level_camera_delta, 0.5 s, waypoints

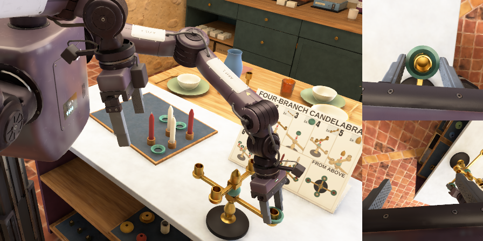R -72 371 589, 19 98 -3, 13 0 99, 110. L 296 719 713, 26 94 -23, -66 0 -75, 56. Base. Camera 866, 3 52 85, 100 -6 0

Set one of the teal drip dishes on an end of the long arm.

R500500500500500500500 L499505500500500499490 B500500500
